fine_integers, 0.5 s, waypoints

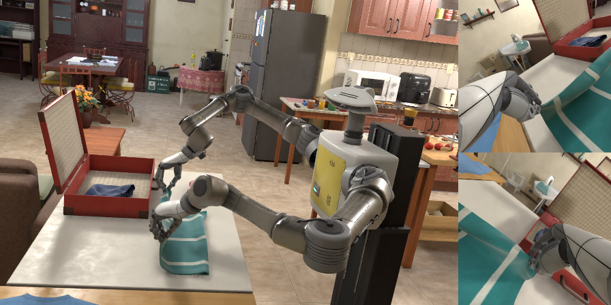R 653 -254 116, 6 4 -100, 100 0 6, 1, tips 18 46 131, 25 62 135, 7 63 135, -11 59 131. L 694 159 136, 1 -23 -97, -93 36 -9, 0, tips 18 -48 133, 25 -62 136, 6 -57 133, -11 -55 131. Base. Camera 830 1331 762, -24 -93 -29, -97 21 11
65347,-25357,11630,22110,22073,1058,85,1803,4588,13133,2525,6245,13474,699,6341,13457,-1096,5924,13115,69406,15873,13583,16813,-24831,2988,0,1821,-4766,13253,2492,-6186,13551,647,-5713,13307,-1114,-5538,13132,0,0,0

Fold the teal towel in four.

61955,-25252,9505,21430,21504,1780,0,1806,5406,12833,2392,5497,13196,670,5920,13273,-1097,5920,13116,65549,16069,10730,17048,-25436,4087,8,1919,-5964,12765,2295,-5104,13148,647,-5659,13278,-1116,-5601,13132,3,-2,0
